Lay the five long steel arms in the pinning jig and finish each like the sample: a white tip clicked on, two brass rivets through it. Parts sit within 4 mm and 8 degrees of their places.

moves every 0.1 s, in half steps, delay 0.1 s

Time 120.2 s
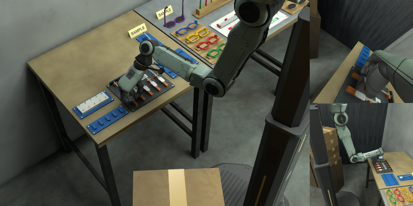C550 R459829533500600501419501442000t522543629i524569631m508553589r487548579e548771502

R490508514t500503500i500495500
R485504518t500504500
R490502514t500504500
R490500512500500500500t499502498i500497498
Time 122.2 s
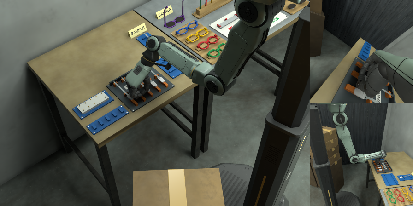C550 R466831543501600501419502441000t523547628i526562630m508553583r487550574e549771505

R544498499t500505498i500496498r500500501
R544500513i500496497
R537504527t501506497i501495497m500500499r500500499
R515504531r500500499
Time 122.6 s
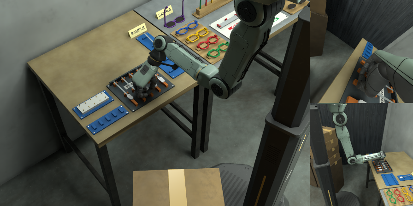C550 R475831543501600501419501442000t522547628i525562631m508553585r487549575e554772502

R495502526t501507497i501494497
R489500518i501493496m500500499
R490500514t500503498i501497498m500500496r500500497
R488500514t500507497i501493496
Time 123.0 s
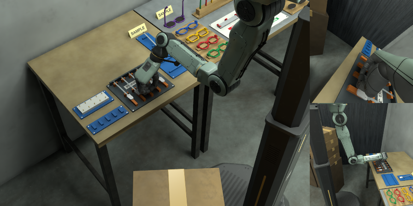C550 R476831548501600501419501441000t523548628i525562631m508553584r487549574e553772505

R490500514t500504499i501496498m500500499r500501498
R500500504i501497499m500500502r500500501
R514498496t500503499m500500503r500500503
R530500493t500504498m500500503
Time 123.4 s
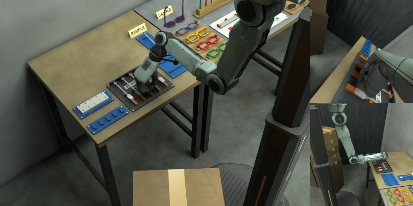C550 R475831550501600501419502441000t523547629i526561630m508553581r487550572e552771506

R542500497t500505498i500496498
R544500513t500505497i500495497
R537502527t501506497
R517504531m500500499
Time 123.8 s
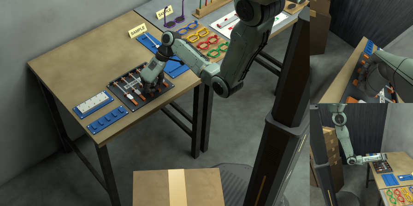C550 R482831549501600501419501441000t522548629i525562631m508553584r487549575e556772503

R497502526t501507496i501494496
R487500518i501493496r500500499
R488500514t501504498i501495497m500500497r500501497
R488500514t500503499i501497499m500500499r500500498
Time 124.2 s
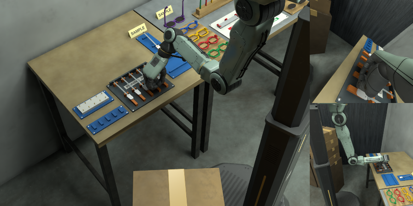C550 R485831555501600501419501441000t523548628i525561630m508553583r487549574e555772507

R490500512m500500501r500500501
R502500502
R514498496m500500502r500500502
R530498493t500505498i500497498
